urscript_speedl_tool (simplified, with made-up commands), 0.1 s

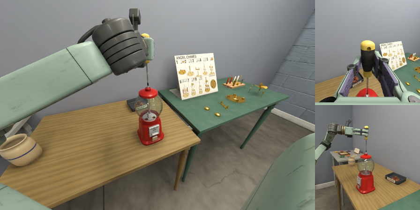R -46 42 451, 7 9 99, 100 -1 -7, 31. Base. Camera 522, 0 55 84, 100 0 0

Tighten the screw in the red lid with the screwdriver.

speedl(in_tool([-0.034, 0.000, 0.003, -0.07, -0.09, 0.09]), a=5)
rq_move(215)
set_base([0.000, 0.000, 0.00])
